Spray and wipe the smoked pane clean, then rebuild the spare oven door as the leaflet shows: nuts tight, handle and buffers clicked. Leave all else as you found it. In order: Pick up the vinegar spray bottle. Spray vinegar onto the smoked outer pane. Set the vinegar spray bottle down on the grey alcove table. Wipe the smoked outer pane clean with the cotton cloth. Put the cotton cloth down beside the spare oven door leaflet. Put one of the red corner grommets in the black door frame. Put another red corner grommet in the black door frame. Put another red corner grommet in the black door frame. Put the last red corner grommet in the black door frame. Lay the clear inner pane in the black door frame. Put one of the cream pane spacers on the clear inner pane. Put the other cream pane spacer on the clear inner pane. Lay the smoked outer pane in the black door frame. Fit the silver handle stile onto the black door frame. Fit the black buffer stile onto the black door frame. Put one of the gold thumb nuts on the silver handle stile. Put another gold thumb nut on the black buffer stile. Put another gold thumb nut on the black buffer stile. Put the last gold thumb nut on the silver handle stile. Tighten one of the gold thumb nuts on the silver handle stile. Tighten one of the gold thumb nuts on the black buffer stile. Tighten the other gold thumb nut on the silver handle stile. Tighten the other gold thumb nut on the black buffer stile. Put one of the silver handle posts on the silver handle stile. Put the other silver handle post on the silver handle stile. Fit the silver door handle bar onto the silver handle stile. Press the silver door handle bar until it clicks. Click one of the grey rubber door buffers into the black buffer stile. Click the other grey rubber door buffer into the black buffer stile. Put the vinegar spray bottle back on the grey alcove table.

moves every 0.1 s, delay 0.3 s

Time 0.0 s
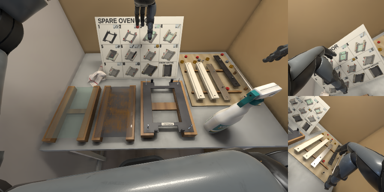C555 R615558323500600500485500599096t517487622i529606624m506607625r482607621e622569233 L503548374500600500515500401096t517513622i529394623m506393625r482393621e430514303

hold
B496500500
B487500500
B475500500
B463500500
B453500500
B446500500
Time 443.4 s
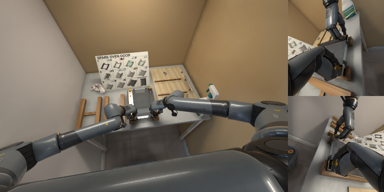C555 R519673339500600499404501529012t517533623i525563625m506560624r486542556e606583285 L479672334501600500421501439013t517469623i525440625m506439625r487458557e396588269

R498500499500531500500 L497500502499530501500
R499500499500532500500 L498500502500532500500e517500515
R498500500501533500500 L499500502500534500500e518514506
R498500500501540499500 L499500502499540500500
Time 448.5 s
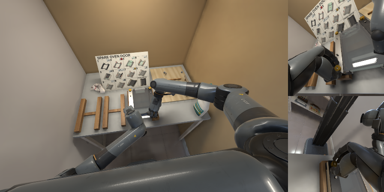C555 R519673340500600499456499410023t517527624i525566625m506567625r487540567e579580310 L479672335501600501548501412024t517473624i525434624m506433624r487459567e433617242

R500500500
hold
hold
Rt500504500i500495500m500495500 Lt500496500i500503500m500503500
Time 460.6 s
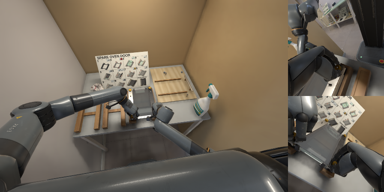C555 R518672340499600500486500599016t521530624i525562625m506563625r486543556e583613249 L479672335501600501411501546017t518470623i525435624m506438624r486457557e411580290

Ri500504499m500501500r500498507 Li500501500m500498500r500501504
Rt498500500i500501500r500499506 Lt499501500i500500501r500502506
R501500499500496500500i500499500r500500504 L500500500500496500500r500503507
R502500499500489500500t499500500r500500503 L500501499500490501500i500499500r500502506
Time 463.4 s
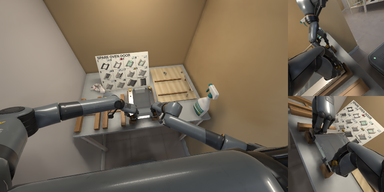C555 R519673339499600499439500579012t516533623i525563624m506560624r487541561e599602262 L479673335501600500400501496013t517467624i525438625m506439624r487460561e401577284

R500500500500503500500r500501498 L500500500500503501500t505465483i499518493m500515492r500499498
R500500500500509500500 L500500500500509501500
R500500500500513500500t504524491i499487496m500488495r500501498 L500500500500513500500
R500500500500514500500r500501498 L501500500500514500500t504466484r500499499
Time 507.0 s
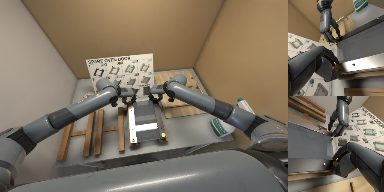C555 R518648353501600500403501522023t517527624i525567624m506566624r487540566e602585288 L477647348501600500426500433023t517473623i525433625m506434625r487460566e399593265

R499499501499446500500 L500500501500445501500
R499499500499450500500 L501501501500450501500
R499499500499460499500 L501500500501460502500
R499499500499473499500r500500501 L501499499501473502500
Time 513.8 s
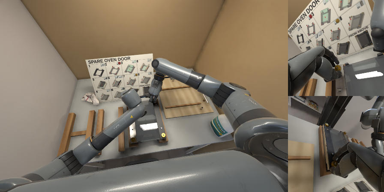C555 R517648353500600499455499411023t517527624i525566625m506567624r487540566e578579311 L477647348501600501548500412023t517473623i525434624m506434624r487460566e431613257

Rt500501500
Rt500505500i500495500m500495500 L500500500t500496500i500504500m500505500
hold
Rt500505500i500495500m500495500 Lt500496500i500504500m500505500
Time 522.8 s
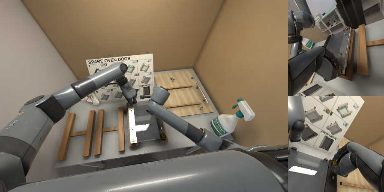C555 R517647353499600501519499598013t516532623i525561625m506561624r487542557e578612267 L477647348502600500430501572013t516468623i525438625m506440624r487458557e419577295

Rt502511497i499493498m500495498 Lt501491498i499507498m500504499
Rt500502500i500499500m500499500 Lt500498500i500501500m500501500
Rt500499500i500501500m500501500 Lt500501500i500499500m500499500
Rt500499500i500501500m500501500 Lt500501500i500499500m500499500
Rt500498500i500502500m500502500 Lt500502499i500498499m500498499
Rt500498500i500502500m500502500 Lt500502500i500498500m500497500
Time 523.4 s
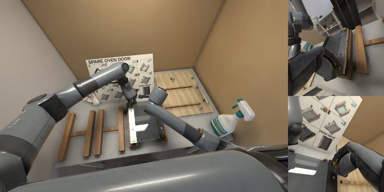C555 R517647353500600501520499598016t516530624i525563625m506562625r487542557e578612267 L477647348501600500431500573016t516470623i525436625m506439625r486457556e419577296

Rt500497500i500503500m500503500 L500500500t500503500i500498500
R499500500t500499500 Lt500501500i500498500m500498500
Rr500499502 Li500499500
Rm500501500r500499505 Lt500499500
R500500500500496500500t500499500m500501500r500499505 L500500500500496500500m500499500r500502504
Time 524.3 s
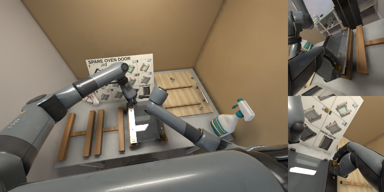C555 R517648353500600500510500600023t516527623i525567625m506566625r487541563e581611267 L477647348501600500424500565022t516472623i525433625m506434624r487459559e417578294

R501500500500448501500 L500500499500448500500r500501504
R501500500500448501500 L500501499500448499500r500500502e471512463
R502500500499449501500i500499499 L501500499501450499500e484525459
R503500501499451501500 L501499499501451499500r500500501
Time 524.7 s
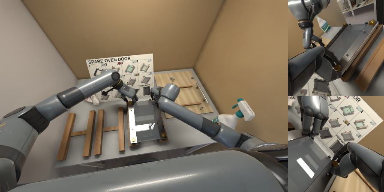C555 R517648353500600500443500582023t517527623i525568625m506566625r487540565e599598274 L477647348499600500400499501023t516473623i525433625m506434624r487460565e402581282

R502500502499451501500e497471535 L502499499501451499500
R501500502499451501500 L502500500501450500500e520540465
R500499500499449501500 L501500500501448500500
R500499500499446500500 L501501500501447500500
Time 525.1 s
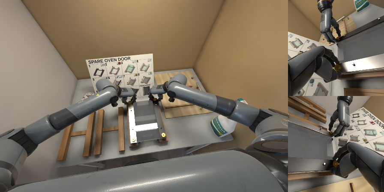C555 R518648353501600500402501521023t516527623i525566624m506566624r487540565e604581289 L477647348501600500426500433023t516473623i525433625m506434624r487460567e399592266

R499499501499445500500 L501500500501446501500
R499500501499446500500 L500500500501446502500
R499499500499455500500 L501500500500454501500e545515503
R500499500499466499500r500500501 L501500500500466501500
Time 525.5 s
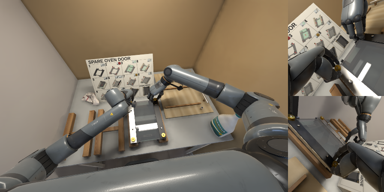C555 R518648353500600500416500445023t516527623i525567624m506566625r487540565e591579304 L477647348502600500496500400023t516473623i525433625m506434624r487460567e416609255

R500499500500480499500 L501500500500481502500
L501500499500493501500
hold
hold
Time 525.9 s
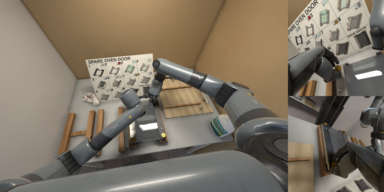C555 R517648353500600500455499411023t516527623i525567624m506566625r487540566e579578311 L477647348501600501547500412023t516473623i525433625m506434624r487460567e430613256

Rt500501500m500498500 Li500504499m500501500
Rt500505500i500496500m500495500 Lt500497500i499507499m500505500
hold
Rt500505500i500496500m500495500 Lt500497501i500504500m500505500
Rt500499500i500496500m500499500 Lt500502501i500499500m500505500
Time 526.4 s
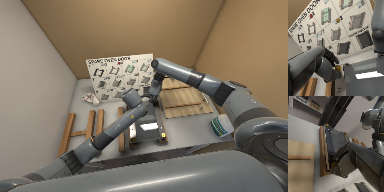C555 R518648353500600500456500410022t517527623i525567624m506565625r487540566e579578311 L477647348501600501548500412022t516473623i525435625m506434624r487460567e431613257

R500500500500509500500t501506498i500498499m500497498 L500500499500509500500m500505500
R500500500500521500500t502514496i500495498m500494497r500500497 L500501499500521500500t501494499i500504499m500502499
R500500500500535500500t502516495i500494498m500493497 L500501499500535500500t501487496i499508498m500504497r500500497
R500500499500547500500t502513496m500494498r500500497e538503475 L500500499500547500500t502483495i499510498m500506497e453483499
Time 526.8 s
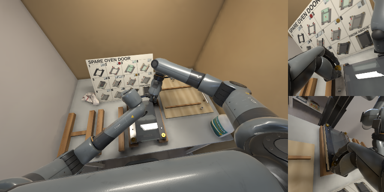C555 R517648353500600500454500411017t516529624i525563625m506562625r487540566e580578311 L477647348500600501546500411017t516472624i525437625m506440625r487460567e429613256

R500500499500552501500t502514496i499493498m500494498r500500497 L500500499500552500500t502483495i499510497m500507497r500500497
R500500499501554501500t502516495i499492498m500493497r500500497 L500500500500554499500t502483494i499512496r500500497
R500500499501553500500t502518494i499491497m500492497r500500497 L500500500500553499500r500500497
R500501499500550500500r500500497e522511465 L500500499499551499500r500500497
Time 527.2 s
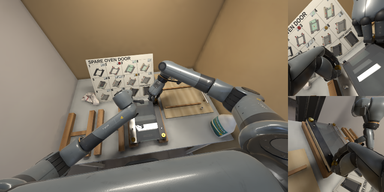C555 R517648353501600499412500452013t517532623i525563624m506561624r487540563e594579301 L477647348500600501490501401013t517469623i525437625m506441624r487460564e411606256

R500501499500549501500e512523462 L499500500499549500500r500500497
R499500499501549501500r500501498 L499500500499549500500
R499500499501550500500 L499500500499550500500r500499497
R499500499501552499500 L499500500499552500500
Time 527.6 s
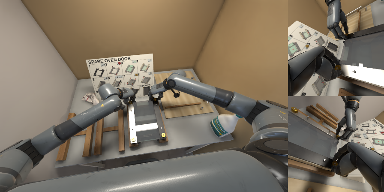C555 R517648353500600498404501528013t516532623i525562624m506560624r487540559e604584286 L477647348500600501422501438013t517469623i525438625m506441624r487460561e398589269

R499500500501554499500r500501499 L499500500499554500500
R499500500501554499500 L499500500499554500500t501484495r500499499
R499500500501549499500 L500500500499549500500
R499500500501539499500 L500499500499539500500
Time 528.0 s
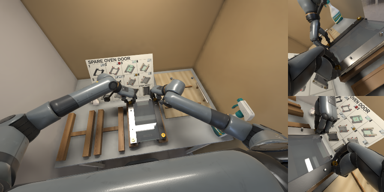C555 R517648353499600499451501587013t516532623i525562624m506561624r487541558e595601271 L477647348500600501400500510013t517468623i525438625m506441624r487459558e404580285

R499500500501525498500 L500499500500525500500
R499500500500511498500 L500500500500511501500t502486496i499510496m500506497r500499499
Lt501489497i499509497m500504498
hold
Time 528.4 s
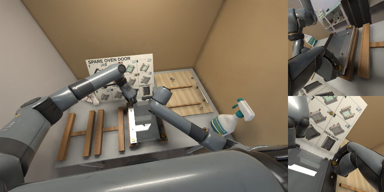C555 R517647353498600500514500599013t516532623i525562624m506561624r487542557e579612267 L477647348502600500427501569013t516469623i525438625m506441624r487458557e418577295

Rt504513496i500495498m500495497r500501499
Rt502507498i500497499m500497498 Lt501494499i500505499m500502499
Rt500501500i500499500m500499500r500499500 Lt500499500i500501500m500501500
Rt499499500i500501500m500501500r500499501 Lt500501500i500499500m500499500
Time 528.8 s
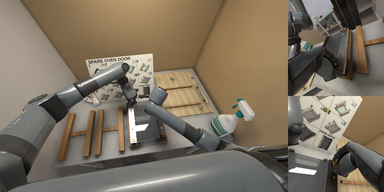C555 R517647353499600500519500598013t516532623i525562624m506561624r487542557e578612267 L477647348501600500431501573013t516469623i525438625m506441624r486457556e419577296

Rt500499500i500501500m500501500 Lt500501500i500499500m500498500
Rt500499500i500502500m500502500 L499500500t500502500i500498500m500498500
Rt500498500i500502500m500502500 Lt500503500i500498500m500497500
Rm500502500 Lt500502500
Ri500499500 Lt500500499i500499499
Rt501499500i500500501m500502500r500499504 Lt500499500
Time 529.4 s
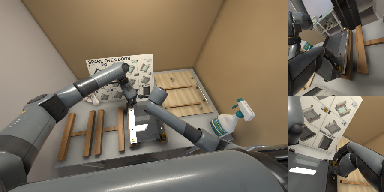C555 R517647353500600500519500598019t515529623i525565624m506564624r487542557e578612267 L477647348501600500431500572020t516473623i525435625m506438624r486457556e419577296

Ri500501500m500502500r500499505
R500500500500495500500r500498506 L500500500500495500500
R500500500500484500500i500501500r500499505 L500500500500484500500
R501500500500471500500r500500504 L500500500500471500500r500500501
R501500499500458500500 L499501499500458500500m500498500r500501504
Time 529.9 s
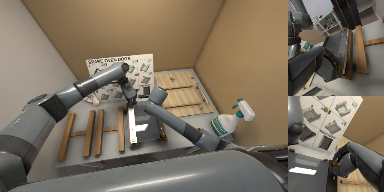C555 R516647353500600500516500599022t516528623i525566624m506566624r487541562e579612267 L477647348501600500429500570021t516472623i525434624m506437624r486457556e419577295

R501500499500449500500 L499500499501449500500t500501500m500497500r500503506
R502500500500446501500t500499500e545456526 L500500499501446500500r500502506e461506464
R502500500499446501500 L500500499501446499500r500501504
R502501501499449501500 L501501499500449499500
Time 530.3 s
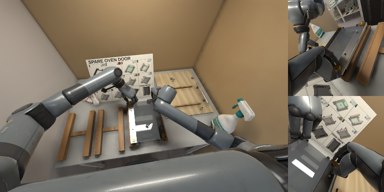C555 R517648353500600500459500591022t517528623i525567625m506566624r487541566e594603270 L477647348500600500402499519021t516472623i525434624m506435624r487458559e405581285

R502501502499451501500e508462538 L501500499501451499500i500500501e494526465
R503501502499451500500 L501500499501451499500
R501500501499450500500 L502499500501450499500r500500501
R500499500499448501500 L502500501501448500500r500500502
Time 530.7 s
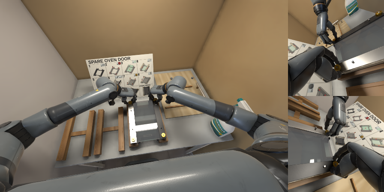C555 R517648353501600500406500535022t517527623i525567625m506566624r487541566e604583286 L477647348500600500417500444023t516473623i525434624m506434624r487459563e396587270

R499499500499446501500m500502501 L501500501501446501500t501500500
R500499501499446500500 L501500500501445501500r500500502
R500500501499447500500 L501500500501447501500
R500500500499457500500m500499500 L501500500501457501500e543515503
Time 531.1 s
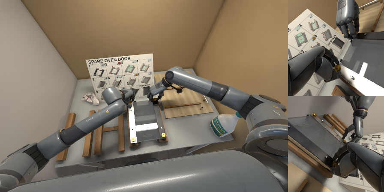C555 R517648353500600501409500459023t517527623i525568625m506566624r487541566e595579301 L477647348501600500480500402023t516473623i525434625m506434624r487459565e409604258

R500500500499469499500i500499500m500499500 L501500500500469501500
R500500500500483499500 L501500499500484501500
L501500499500495501500
hold
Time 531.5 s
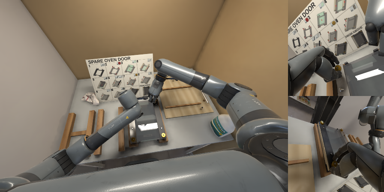C555 R517648353499600499451499413023t517527623i525566625m506566625r487541566e580578311 L477647348502600501544500410023t517473623i525434625m506434624r487459566e427612258

L500500500500500501500
hold
hold
Ri500501500
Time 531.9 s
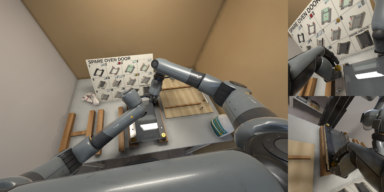C555 R518648353500600500456500410022t517527623i525566625m506566625r487541566e579578311 L477647348500600501548501412023t517473623i525434625m506434624r487459566e429612258

Rt500504500i499495500m500495500r500500501 Lt500496500i499507499m500504500
hold
Ri499494500m500495500 Lt500496500m500504500
Rt500499500i500499500m500495500 Lt500501500i500500499m500504500
R500500501500506500500t501506499i500496499m500497499r500500499 L500500500500506500500m500504500
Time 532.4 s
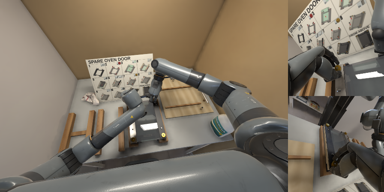C555 R517648353500600500456500410017t517529623i525563625m506563625r487541567e579577311 L477647348500600501548501412018t517471623i525438625m506436624r487459566e429612258

R500500501500517500500t501514496i499492497m500494497r500500497 L500500500500517500500m500504500
R501500500500531500500t502520493i499489496m500492495 L500501499500530500500t500495499i500502500m500500499
R500500499500544500500t502518494r500500497 L500500499500544500500t501489497i500505499m500502498r500500498e455484498
R500500500500551500500t503518494i499488496m500491496r500500497 L500500499499552500500t501484496i499507499m500504498r500500497
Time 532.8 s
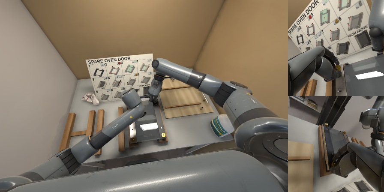C555 R517648353500600499445499416014t517530623i525562625m506561625r487541566e581578310 L477647348500600501537501407017t517472624i525437624m506440625r487459566e425612258

R500500500500553500500i499489497r500500497e539499468 L500500500499554499500t501485495i499509497m500507497
R501501500501553500500m500492497r500500497 L500500500500553499500t501484495i499510497m500508497r500500497
R500501499501551500500r500500497e526508465 L500500500500551499500i499511496r500500497
R500501499501549501500e516521462 L500500500499549499500
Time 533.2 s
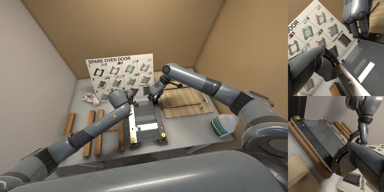C555 R517648353501600499403500474013t516531623i525561625m506560624r487541562e597580299 L477647348500600501465500406013t517468623i525437625m506440624r487459564e406602260

R500501500501548501500r500501497 L499500500499548500500t502484495r500500497
R500501499501548500500e494535463 L499500500499547500500
R499501499501549500500 L499500500499549500500
R499501500501551499500i499489496r500501499 L499500500499551500500i499510497r500499498
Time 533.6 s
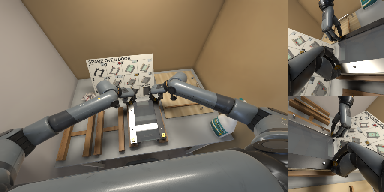C555 R517647353500600499412500547013t516531623i525561625m506560624r487541559e604586283 L477647348500600501410501456013t517468623i525438624m506441624r487459560e396584273

R499501500501553499500 L500500500499553500500
R499501500501553499500 L500500500499553500500
R500500500500545499500 L500500500499544500500r500499499
R500500500500533499500 L500499500499532500500
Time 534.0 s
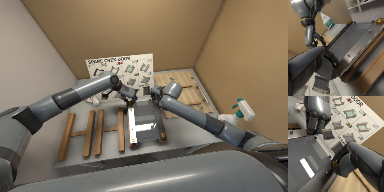C555 R517647353499600500469500595013t516531623i525561625m506560624r486542557e592604269 L477647348501600501405500530013t517468623i525437624m506441624r487458558e406578288

R500500499500518499500 L500499500500518501500
R499500499500506499500 L500500500500506501500t501489497i499508498m500505498r500499499
Lt501490497
Lt501489497i499509497
